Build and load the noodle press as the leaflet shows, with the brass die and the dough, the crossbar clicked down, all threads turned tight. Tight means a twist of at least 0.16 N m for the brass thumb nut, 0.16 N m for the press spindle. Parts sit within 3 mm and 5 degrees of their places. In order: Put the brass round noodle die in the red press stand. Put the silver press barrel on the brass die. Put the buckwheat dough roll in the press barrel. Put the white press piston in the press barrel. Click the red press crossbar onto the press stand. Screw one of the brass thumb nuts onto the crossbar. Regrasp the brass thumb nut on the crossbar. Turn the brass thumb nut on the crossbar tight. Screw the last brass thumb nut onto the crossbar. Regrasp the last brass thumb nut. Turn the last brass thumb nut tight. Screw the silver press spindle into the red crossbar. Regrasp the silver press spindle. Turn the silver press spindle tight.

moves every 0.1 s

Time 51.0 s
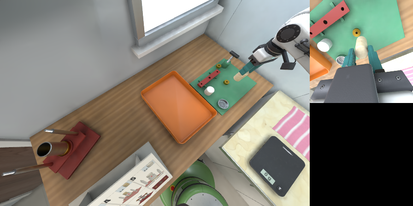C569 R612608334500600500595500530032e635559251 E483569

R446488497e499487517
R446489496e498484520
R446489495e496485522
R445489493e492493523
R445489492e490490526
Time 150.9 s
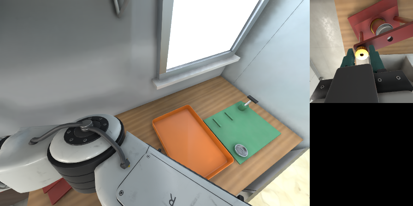C555 R391591246500600500576500565038e475546259 E494554

R500499500500443500500
R500500500500444499500
R500499500500444500500e499491503
R500499500500443500500
R501500500500443500500
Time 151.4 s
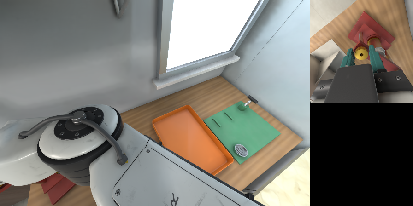C555 R391591246500600500482500598038e475542261 E494554

R500500500500444500500
R500499500500444500500e500493502
R500499500500443500500
R500499500500443500500
R500500500500444500500e500495501
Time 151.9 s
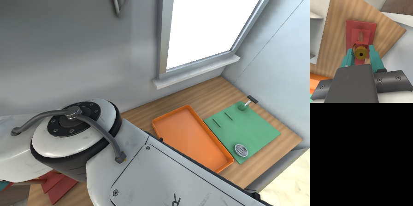C555 R391591246500600500406500533038e475539262 E494554

R500500499500444500500
R500499499500443500500
R501500500500443500500e500494502
R500500500500444500500
R500499500500444500500
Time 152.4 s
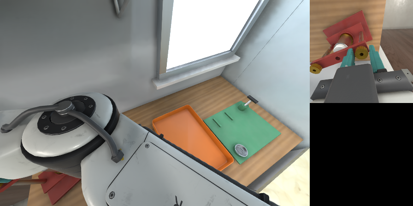C555 R391591246500600500424500435038e475536262 E494554

R500499500500443500500
R501499500500443500500
R500500500500444500500
R500500500500447500500
R500500500500466500500
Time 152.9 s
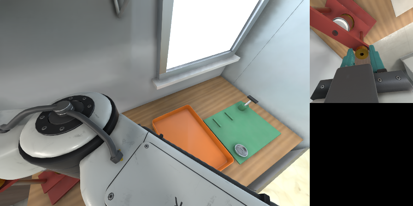C555 R391591246500600500516500401038e475536262 E494554

hold
hold
hold
R500499499500500500481
hold
hold
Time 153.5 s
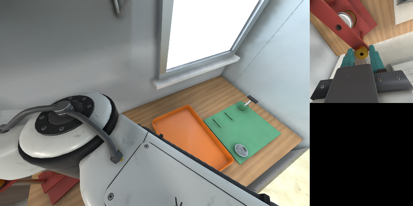C555 R391590246500600500527500404035e475536262 E494554

hold
hold
hold
R500500501500513500500
R500500501500535500500
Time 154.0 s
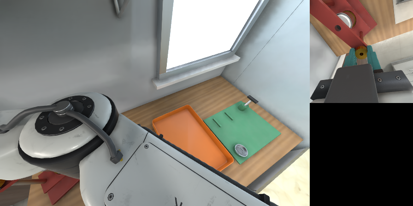C555 R391590246500600500520500402028e475536262 E494554

R500500500500551500500
R500500500500556500500
R500500500500556500500
R500500500500556500500e502503500
R500500500500557500500
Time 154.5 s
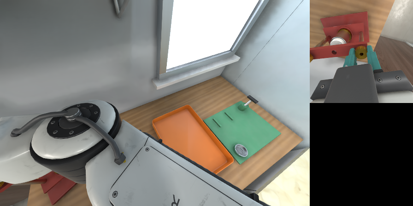C555 R391591246500600500429500430028e475540261 E494554

R500500500500557500500
R500500500501557500500
R500500500501556500500e500505498
R500500499500556500500
R500500499500557501500
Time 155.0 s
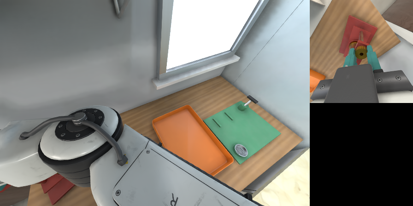C555 R391591246500600500404500526028e475543260 E494554

R499500499500557501500e500507498
R499500500500557500500
R499500500500556500500
R499500500500556501500e500508497
R499500500500557501500
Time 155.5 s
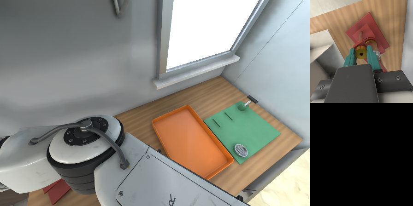C555 R391591246501600500474500597028e475547259 E494554

R499500500500557501500
R499500500501557500500e500507495
R499500500501557500500
R499500500500557501500
R499500501500556501500e498508495
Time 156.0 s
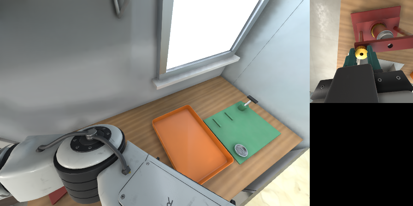C555 R391591246500600500571500570028e474552256 E494554

R499500501501556500500
R499500501501557500500
R499500501501557500500
R499500501501557500500e498507492
R500500501500557500500
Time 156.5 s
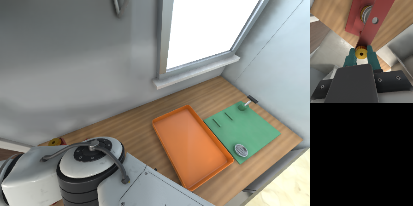C555 R391591246500600500596500473028e473556252 E494554

R500500501500557500500
R500500501501544500500
R500500501501522500500
hold
hold
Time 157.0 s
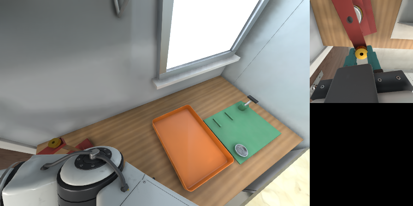C555 R391591246500600500563500422028e472558248 E494554

R500500501500499500510
hold
hold
hold
hold
hold
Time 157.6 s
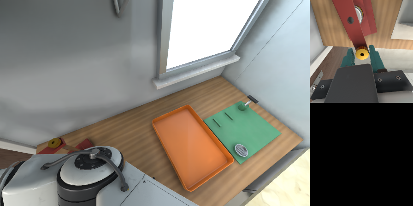C555 R391591246500600500564500423038e472558248 E494554

R500499499500496500500
R500499499500477500500e502494507
R500500500500457501500
R500499500500447501500e505481521
R501500500500444500500e505478522
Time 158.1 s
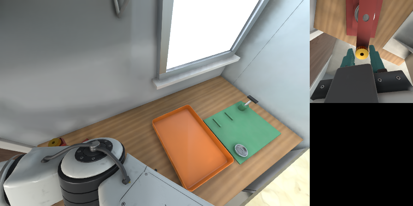C555 R391591246500600500594500466038e474555253 E494554

R501499501500444499500
R500500500500444499500e502489507
R500499500500445500500
R501499500499445500500
R500499499499444500500e500491505
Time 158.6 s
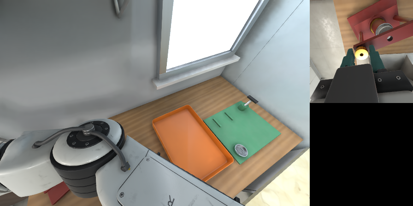C555 R391591246500600500578500563038e475548258 E494554

R500500500500444500500
R500500500500445500500
R500499500500445500500e501492504
R500499500500444500500
R500500500500444500500
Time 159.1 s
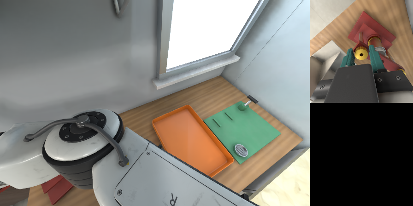C555 R391591246500600500486500599038e475544260 E494554

R500500500500444500500e500492503
R501499500500444500500
R501499500500444500500
R500499500500445500500
R500500500500445500500e500492502
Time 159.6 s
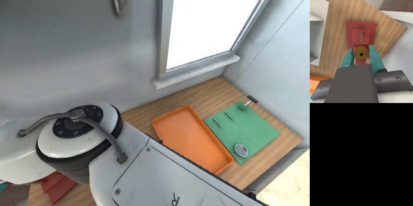C555 R391591246500600500408500539038e475541261 E494554

R500500500500444500500
R500499500500444500500
R500499499500444500500
R500499499500444500500e500495501
R500500500500444500500
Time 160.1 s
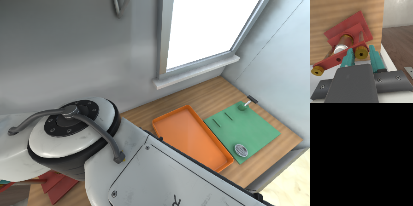C555 R391591246500600500420500440038e475538262 E494554

R500500500500445500500
R500500500500445500500e500495501
R500499500500444500500
R500499500500448500500
R500500499500467500500
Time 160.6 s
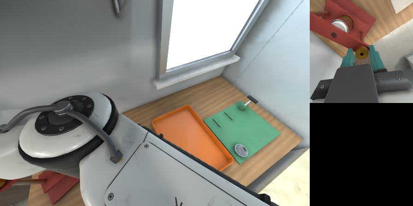C555 R391591246500600500508500400038e475536262 E494554

hold
R501500500500498500500
hold
R500499500
R500499500500500500481
hold
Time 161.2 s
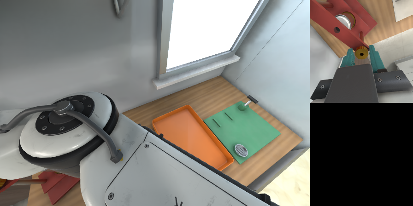C555 R391591246500600500519500402038e475536262 E494554

hold
hold
hold
hold
R500500500500504500500
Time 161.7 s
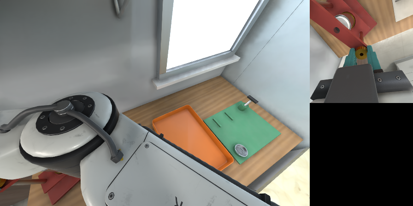C555 R391591246500600500518500402028e475536262 E494554

R500500500500524500500
R500500500500544500500
R500500500500554500500
R500500500500556500500
R500500500500556500500e500504499
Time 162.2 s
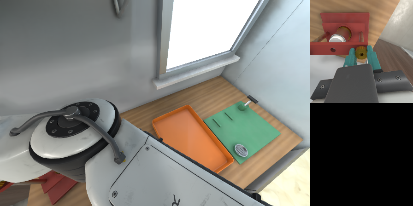C555 R391591246500600500438500421028e475539262 E494554

R500500500500556500500
R500500500500556500500
R500500500501556500500e499504498
R500500500501556500500
R500500500500556500500
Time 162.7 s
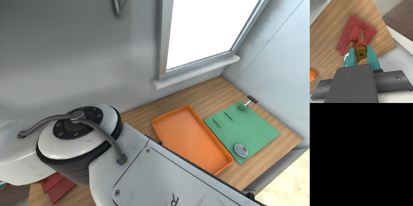C555 R391591246500600500401500513028e475542261 E494554

R500500500500556500500e500506498
R500500500500556500500
R500500500500556500500
R499500500501556500500e499506496
R499500500501556500500
